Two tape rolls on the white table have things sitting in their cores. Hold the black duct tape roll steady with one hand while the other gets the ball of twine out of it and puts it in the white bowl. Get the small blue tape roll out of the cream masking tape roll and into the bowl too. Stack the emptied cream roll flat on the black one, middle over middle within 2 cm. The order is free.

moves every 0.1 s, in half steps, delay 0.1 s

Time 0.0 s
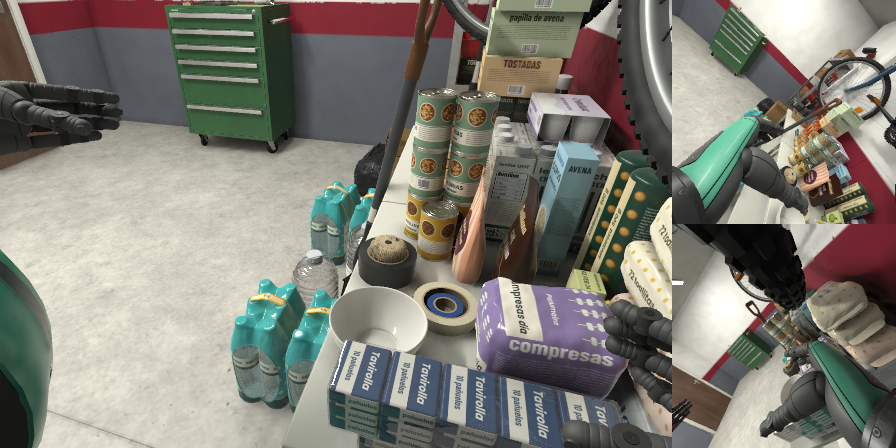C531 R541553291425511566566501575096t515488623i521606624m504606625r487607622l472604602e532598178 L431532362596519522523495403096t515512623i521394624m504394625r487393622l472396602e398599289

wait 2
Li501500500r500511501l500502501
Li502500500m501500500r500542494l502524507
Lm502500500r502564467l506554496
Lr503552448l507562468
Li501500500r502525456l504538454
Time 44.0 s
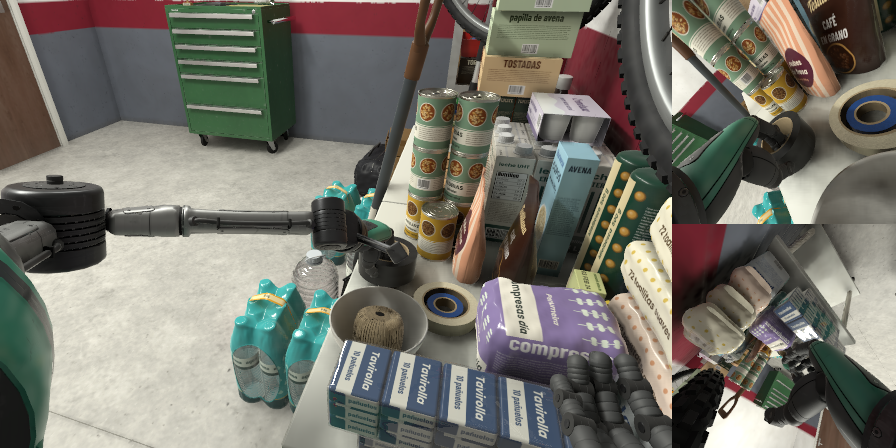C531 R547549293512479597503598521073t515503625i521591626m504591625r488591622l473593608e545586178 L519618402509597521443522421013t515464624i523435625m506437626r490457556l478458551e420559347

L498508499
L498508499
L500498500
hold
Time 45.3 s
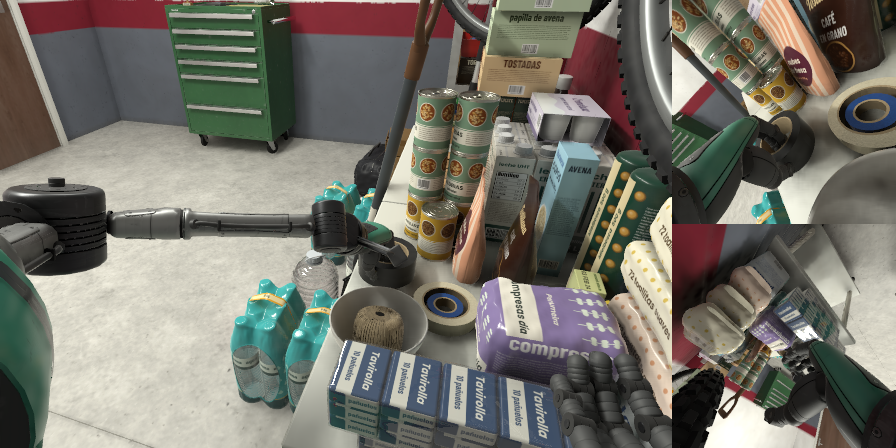C531 R547549293511479597503598521073t515503625i521591626m504591625r488591622l473593608e545586178 L519619402509597521444522420016t515466624i523434625m506436625r490457556l478458551e420560347

Lt500502500i500497500m500498500
Lt500507500i500494500m500494500r500501501l500501501
Lt500514500i500489500m500490500r500501502l500500503
Lt500514500m500490500r500502506l500501504
Li500495500r500501504l501502506
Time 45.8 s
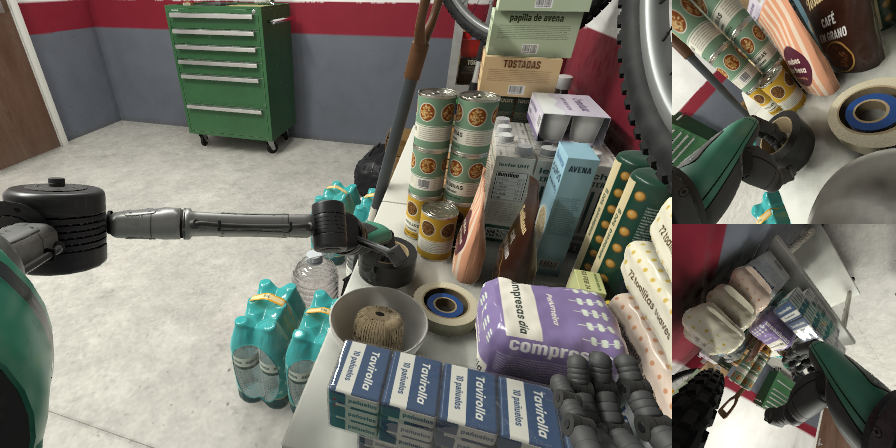C531 R547549293512479597503598521073t515503625i521591626m504591625r488591622l473593608e545586178 L519619402509597521444522420029t515473624i523428625m506430625r490458557l478459552e420560347

Li501500500r500503504
Li500501500r500502504l501500502
L500498500i500501500l500500502
L500486500
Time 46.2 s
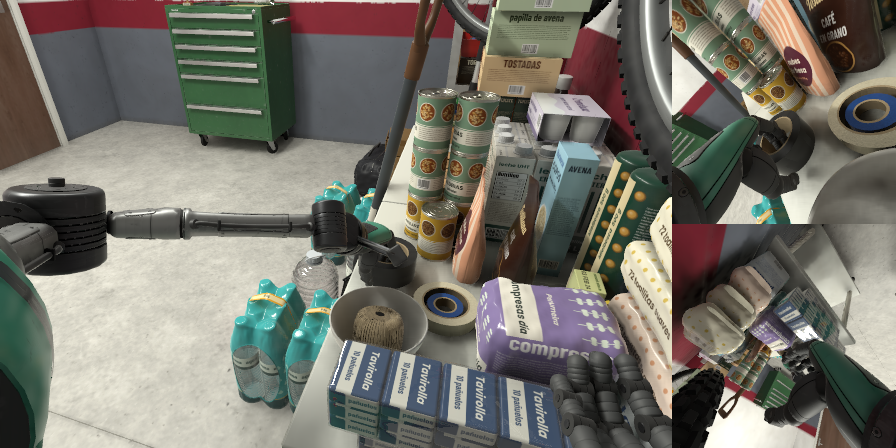C531 R547549293512479597503598521073t515503625i521591626m504591625r488591622l473593608e545586178 L519619402509597521444522420044t515482624i524423625m506424625r490461563l478460558e420560347

L498468499r500499501
L498442499r500499501
L498420499r500499501l501501501
L500406500
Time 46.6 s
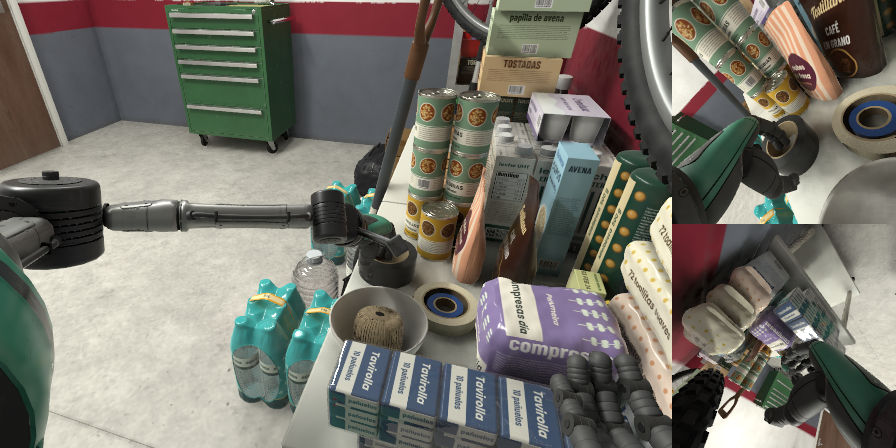C531 R547549293511479597503598521073t515503625i521591626m504591625r488591622l473593608e545586178 L519613402509597521444522420044t515483624i524424625m506424625r490460565l478460559e419557347

L500410500
L501442498
L500478500
hold
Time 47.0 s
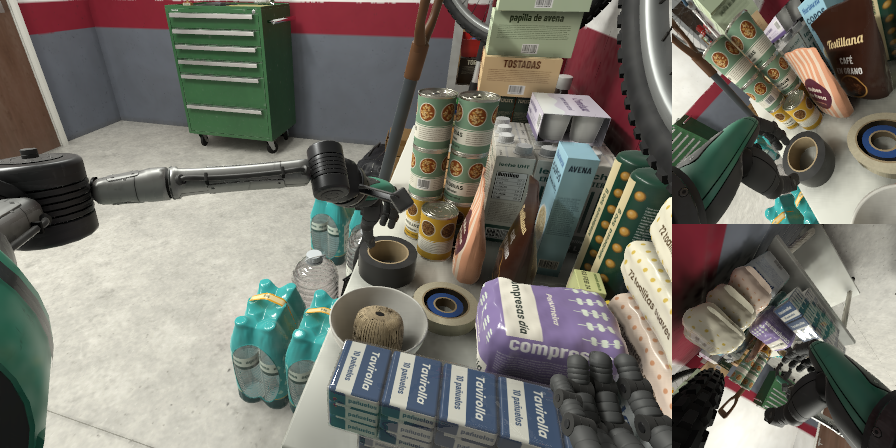C531 R547549293511479597503598521073t515503625i521591626m504591625r488591622l473593608e545586178 L518596402509597521444522420044t515483624i524424625m506423625r490460566l479461560e418552348

hold
hold
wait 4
L500500500t500502500i500497500
Lt500514501i500483499m500491500r500500506l500500501
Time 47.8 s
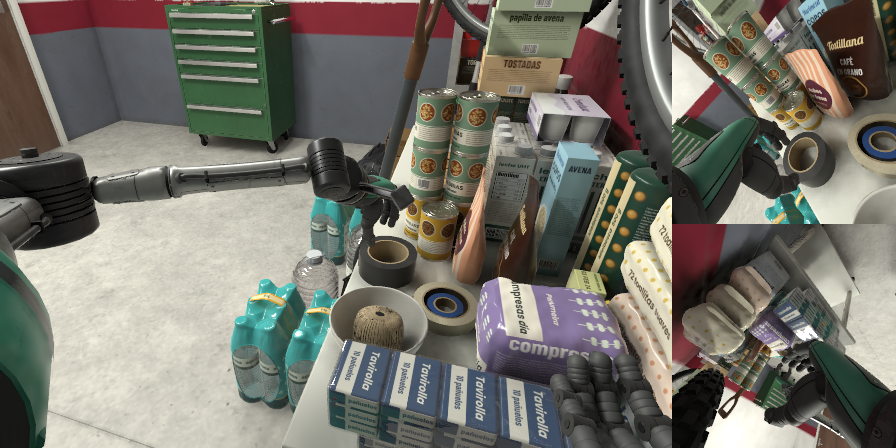C531 R547549293512479597503598521073t515503625i521591626m504591625r488591622l473593608e545586178 L519596402509597521444522420044t515483624i524424625m506423625r490460566l479461560e418552348

Lt499532497i499467494m499475497r498492527l501502513
Lt499544488i498459487m498458489r496456548l497480540
Lt499537484i497465484m498460486r494420535l492438539
Lt499524485i498478487r496423513l488416510
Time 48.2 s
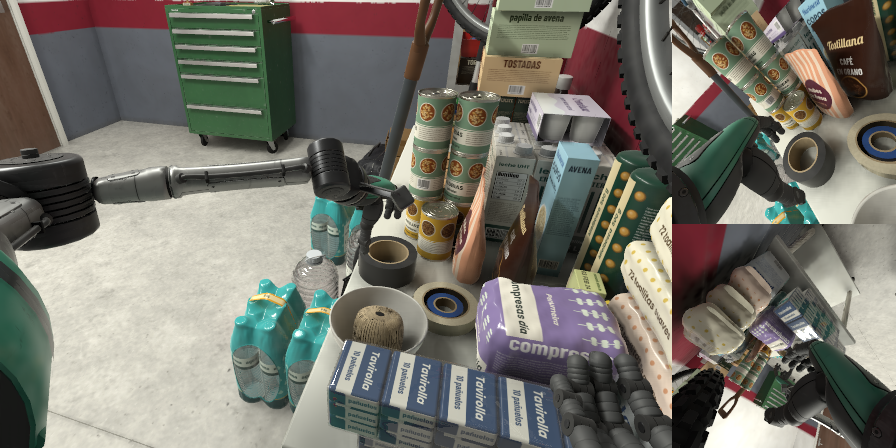C531 R547549293512479597503598521073t515503625i521591626m504591625r488591622l473593608e545586178 L519596402509597521444522420096t514512622i523393620m506399623r488452595l479462577e418552348

Lt501511490m499485491r501450492l493436488
Li500496497r504483493l498469480
Lr503492495
L498500496497504500500t500494506i500505505m500507506r502503503l503502503
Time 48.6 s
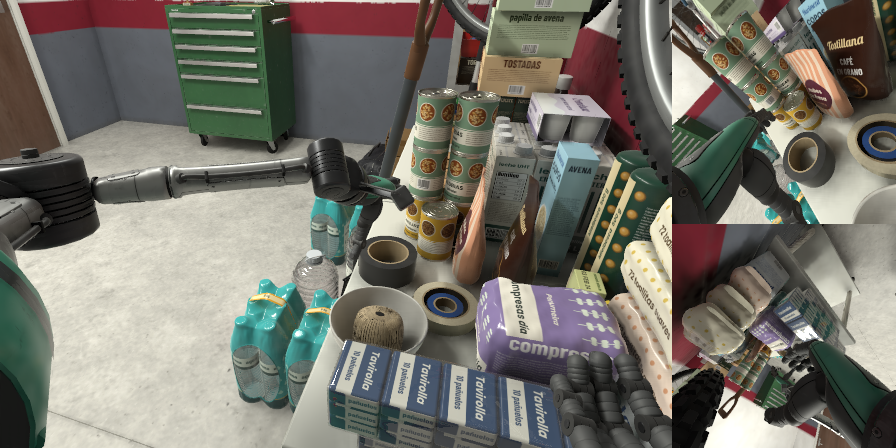C531 R547549293512479597503598521073t515503625i521591626m504591625r488591622l473593608e545586178 L519596402509597521444522420096t515536607i521371607m504371609r485374607l469379588e418552348

L496502489496512502500t500488510i500511510m500512510r501507506l502506507
L497506482495522503500t500493506i500501501m500501500r500504504l501503504
L500508476493532505500t500492505i500505502m500502500r500505504l501503503
L502508473492536503500t500501500i500505503m500504503l501503503
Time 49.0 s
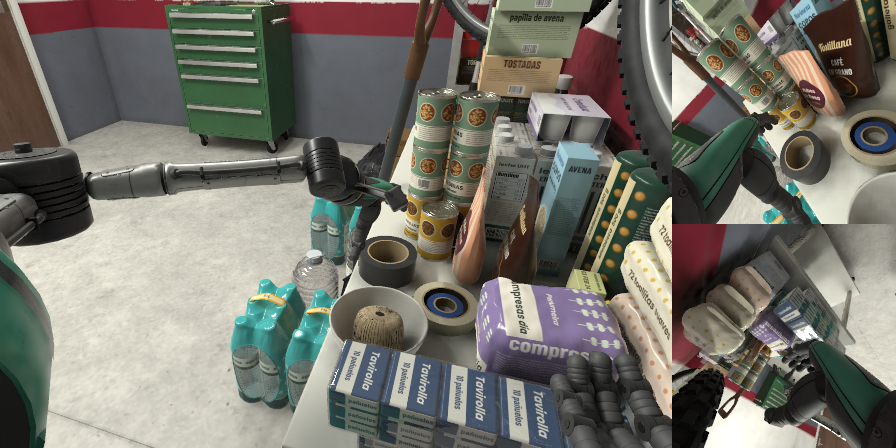C531 R547549293511479597503598521073t515503625i521591626m504591625r488591622l473593608e545586178 L518597400509598518437519425096t515528614i521378614m504378616r488377611l471382591e416550348

L507508474492536503500t500501499i500505504m500504504r500504503
L511508475490536505500t500501499i500503503m500504504
L515508476490536505500t500498500
L521508479490536505500t500497502i500501501
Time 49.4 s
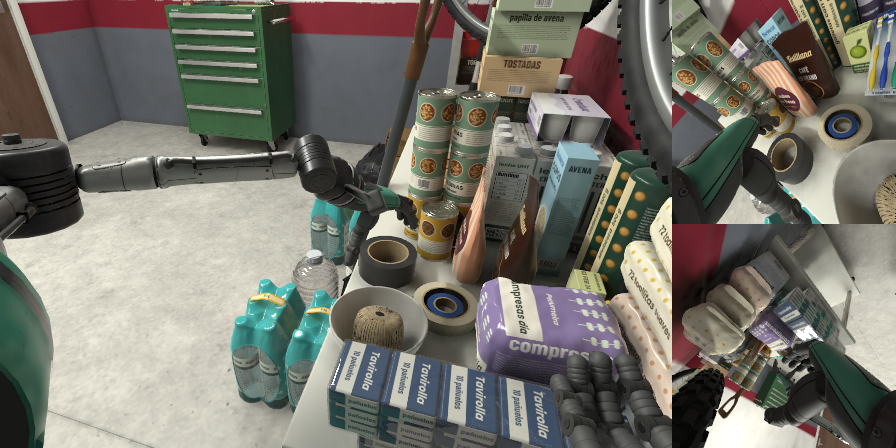C531 R547549293511479597503598521073t515503625i521591626m504591625r488591622l473593608e545586178 L520599394509599509419513443096t515527614i521381616m504380617r487381614l472385594e415548348

L526508480492536503500t500497502i500504502m500503501
L531508479492538503500t500489505i500508503m500505501
L536508481492538503500t500499500i500500499m500500499
L541508483492536503500t500502499m500498499
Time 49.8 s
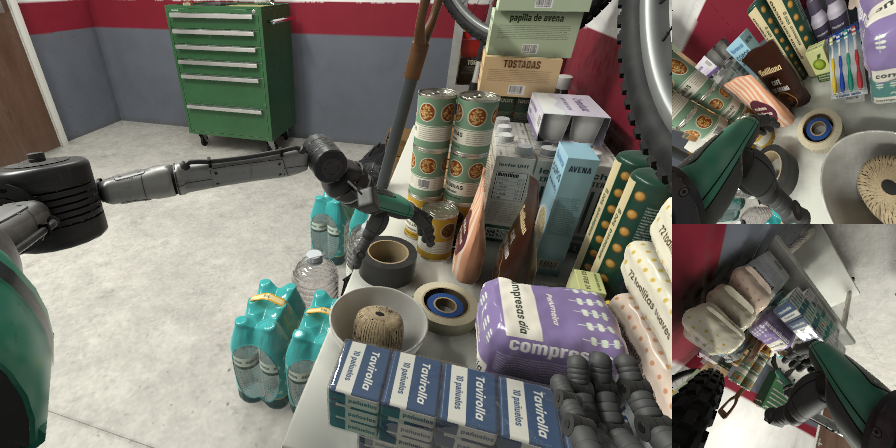C531 R547549293512479597503598521073t515503625i521591626m504591625r488591622l473593608e545586178 L525601389507600501406507465096t515522617i521385618m504384619r487381614l472385594e421554348

L547510485493536505500i500495498
L554510486493536505500m500499500
L557508486492536503500
L552506489493530505500
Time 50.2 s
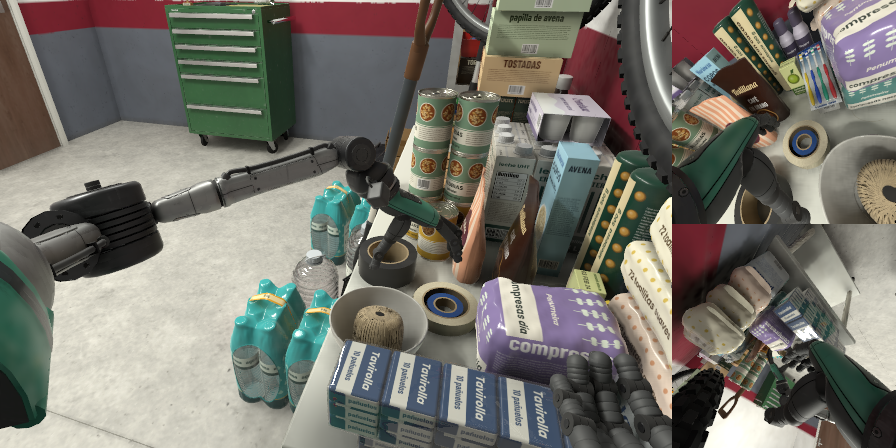C531 R547549293512479597503598521073t515503625i521591626m504591625r488591622l473593608e545586178 L534603386503600493400502491096t515524616i521382617m504382618r487381614l472385594e436562348

L539504492496522502500
L524502494499514502500
hold
hold
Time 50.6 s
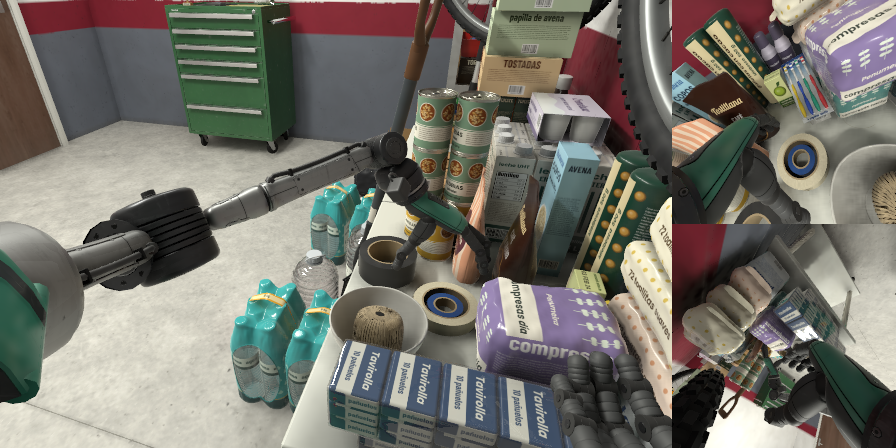C531 R547549293512479597503598521073t515503625i521591626m504591625r488591622l473593608e545586178 L543604383499599489400500508096t515524616i521382617m504382618r487381614l472385594e451563347

hold
L500500500
L501504498
L508520494
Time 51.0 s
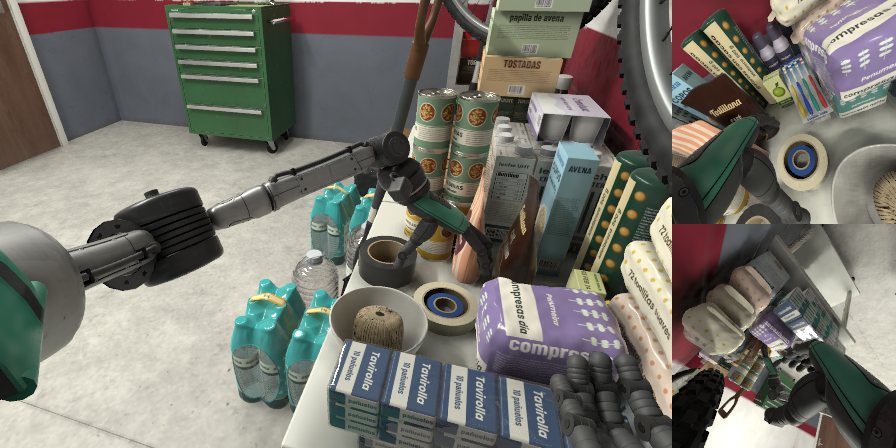C531 R547549293512479597503598521073t515503625i521591626m504591625r488591622l473593608e545586178 L543604383499599489400500509096t515524616i521382617m504382618r487381614l472385594e451563346

L515540489
L517552486
L515554489e509514492
L509550492e507512492
